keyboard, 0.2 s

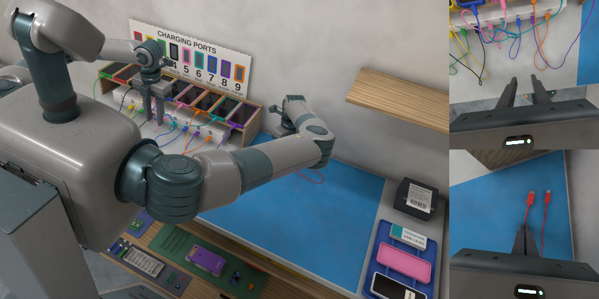R 294 969 1009, 0 100 0, 79 0 61, 2. L -201 791 990, 0 100 -1, 88 0 -48, 39. Base. Camera 1839, 4 68 73, 100 -6 0

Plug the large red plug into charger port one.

R> a19 r1 s32 e3 x2
